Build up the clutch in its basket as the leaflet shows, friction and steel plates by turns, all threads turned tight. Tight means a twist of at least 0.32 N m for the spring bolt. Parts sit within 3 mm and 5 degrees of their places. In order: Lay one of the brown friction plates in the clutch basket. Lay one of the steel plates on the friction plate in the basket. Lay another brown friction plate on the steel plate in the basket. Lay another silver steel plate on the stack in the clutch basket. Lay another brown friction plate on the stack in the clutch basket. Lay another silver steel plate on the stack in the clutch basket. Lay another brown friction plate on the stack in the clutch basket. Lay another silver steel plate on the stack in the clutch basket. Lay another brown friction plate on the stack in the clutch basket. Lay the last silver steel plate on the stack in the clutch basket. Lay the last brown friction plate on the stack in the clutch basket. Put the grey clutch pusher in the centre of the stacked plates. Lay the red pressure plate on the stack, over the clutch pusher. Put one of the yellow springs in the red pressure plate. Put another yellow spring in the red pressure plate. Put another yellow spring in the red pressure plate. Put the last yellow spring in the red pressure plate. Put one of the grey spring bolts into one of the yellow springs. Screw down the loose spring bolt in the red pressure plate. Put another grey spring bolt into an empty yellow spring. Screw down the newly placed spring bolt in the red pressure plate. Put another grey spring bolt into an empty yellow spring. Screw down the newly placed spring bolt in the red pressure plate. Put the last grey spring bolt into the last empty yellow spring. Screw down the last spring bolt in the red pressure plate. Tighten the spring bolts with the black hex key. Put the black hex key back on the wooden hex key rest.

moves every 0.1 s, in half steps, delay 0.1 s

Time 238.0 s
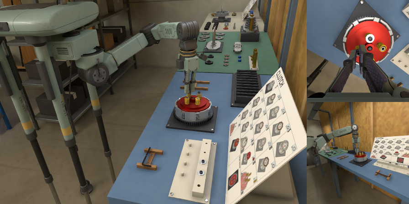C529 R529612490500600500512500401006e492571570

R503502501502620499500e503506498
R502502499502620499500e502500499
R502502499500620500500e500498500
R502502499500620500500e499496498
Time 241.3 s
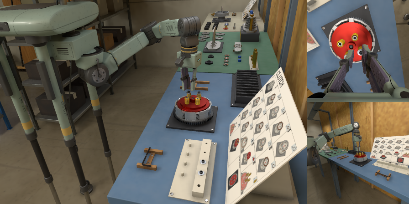C529 R530607483500600500418500558019e494567564

R500500401500430500500
R500514389500420500500
R501524386500418500500e533488406
R499530383499414498500e538510402
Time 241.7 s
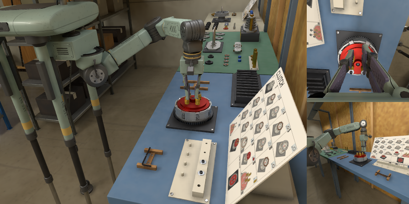C529 R530609461499600500400499506019e501561545

R500534384499416498500e530510401
R500534384499416498500e522510399
R501532386499416498497e523526396
R499536387499418498500e516526396
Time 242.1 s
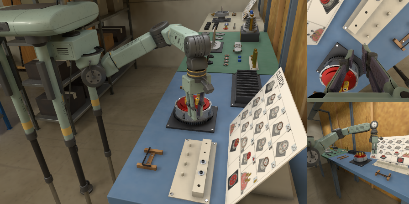C529 R530615437499600501415500448019e507564523

R500540384499416498500e506518390
R499538387499420498500
R501536402499434498500
R501536418499450498500
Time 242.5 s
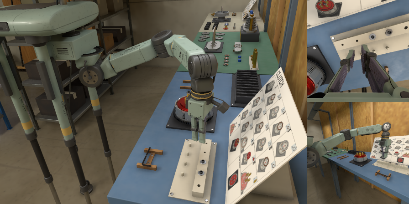C529 R530623414499600501456500410016e507568500

R500530444499468498500
R501522467499484498500
R501512486
hold
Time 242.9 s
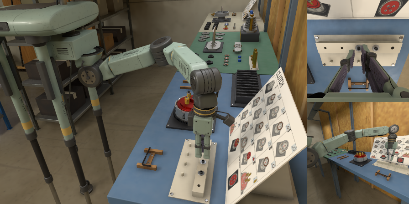C529 R530628405500600501471501404016e505570491

R500500500
hold
R501502502
R501510502
R501518502
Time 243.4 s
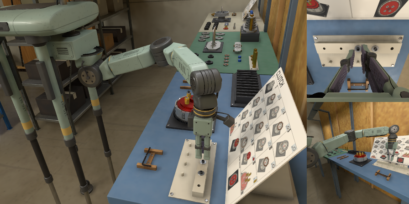C529 R530628405500600500470500405016e506571492

R500526500497498499500
R501530502
R501522502500500500500
R500512500
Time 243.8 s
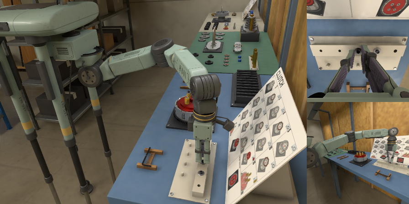C529 R531633406500600499471500404016e507573493

R500504500
hold
R500500500500500500484
hold
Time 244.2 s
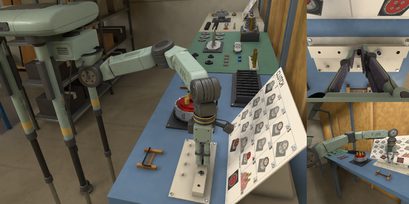C529 R531634406500600500471500404016e507573493

hold
hold
hold
hold
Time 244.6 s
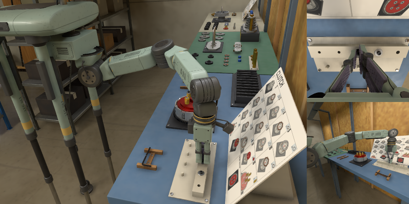C529 R531634406500600500471500404005e507573493

hold
hold
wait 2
R502502499
hold
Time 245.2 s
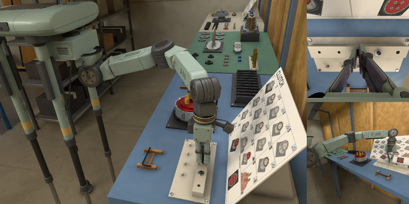C529 R531634405500600500471500404005e507573493

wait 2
R500498500
R500492500
R500478500
R500468500
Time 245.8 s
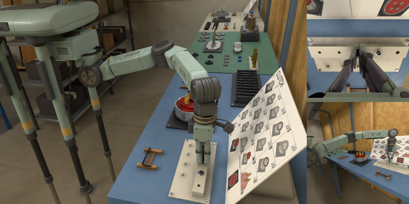C529 R531633406500600500471500404005e506572493

R499460503500496500500
R500456512500490500500
R503456533500474500500
R506458554500458500500
